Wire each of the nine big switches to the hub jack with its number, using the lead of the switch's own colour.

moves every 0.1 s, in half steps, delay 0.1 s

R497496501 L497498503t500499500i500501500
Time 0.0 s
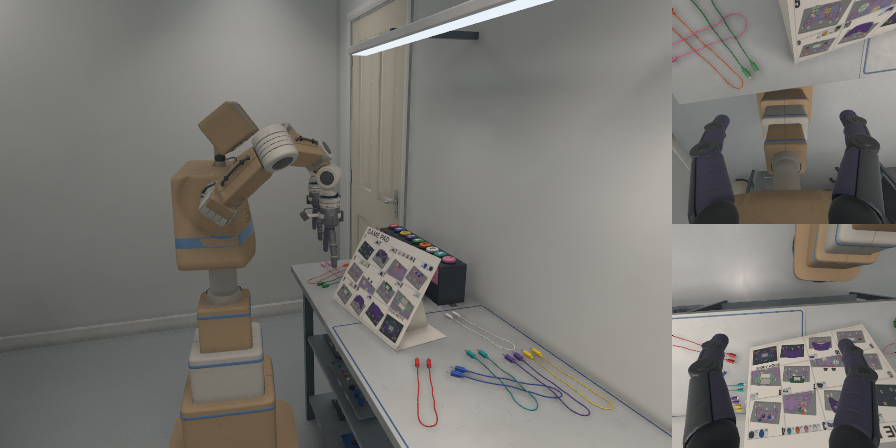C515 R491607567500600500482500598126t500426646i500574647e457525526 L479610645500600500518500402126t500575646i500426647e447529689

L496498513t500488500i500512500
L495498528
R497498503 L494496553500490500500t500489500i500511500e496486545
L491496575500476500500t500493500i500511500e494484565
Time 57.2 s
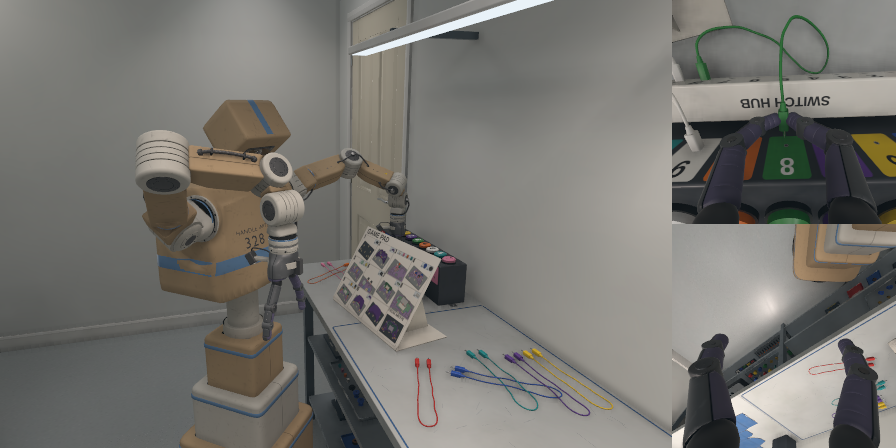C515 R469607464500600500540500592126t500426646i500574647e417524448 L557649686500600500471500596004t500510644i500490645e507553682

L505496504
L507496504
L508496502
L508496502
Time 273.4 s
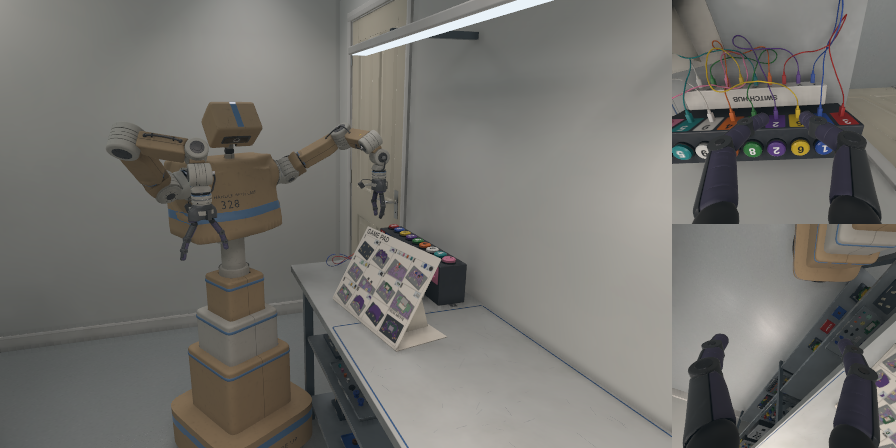C515 R395608581500600500569500573126t500426646i500574647e341524584 L540608703500600501472499596035t500526646i500474647e504531744

hold
hold
hold
hold
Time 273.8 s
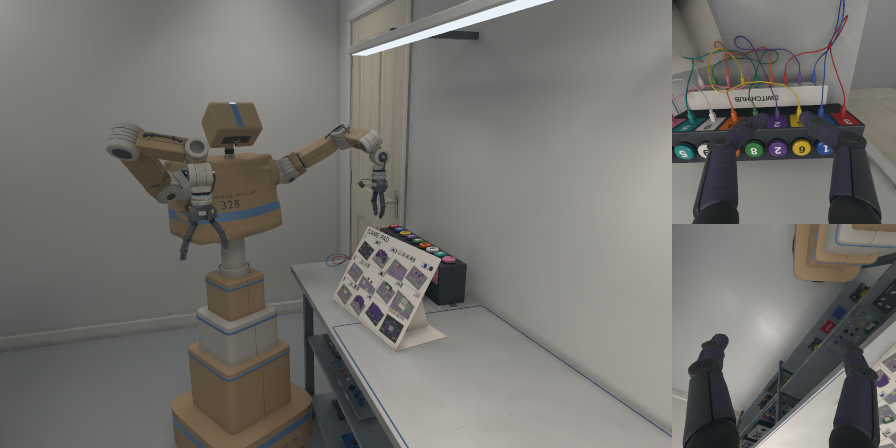C515 R395608581500600500569500573126t500426646i500574647e341524584 L540608703500600500472500596035t500526646i500474647e504531743

hold
hold
hold
hold
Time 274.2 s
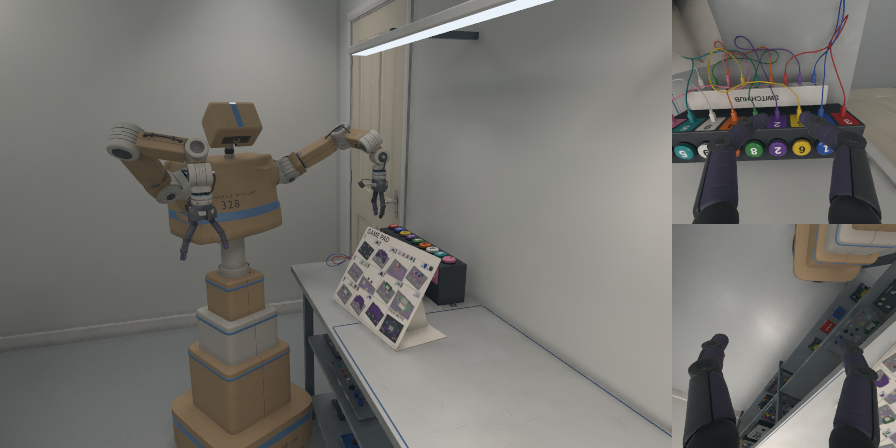C515 R395608581500600500569500573126t500426646i500574647e341524584 L540608703500600500472500596035t500526646i500474647e504531743

hold
hold
hold
hold
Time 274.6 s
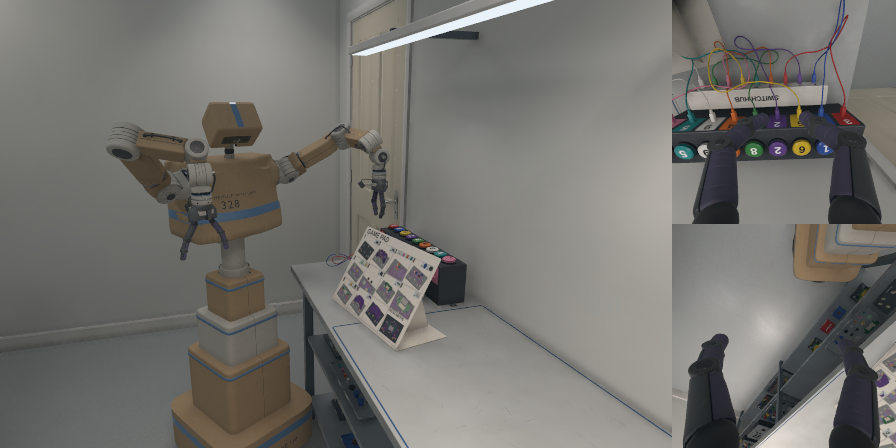C515 R395608581500600500569500573126t500426646i500574647e341524584 L540608703500600500472500596035t500526646i500474647e504531743

done
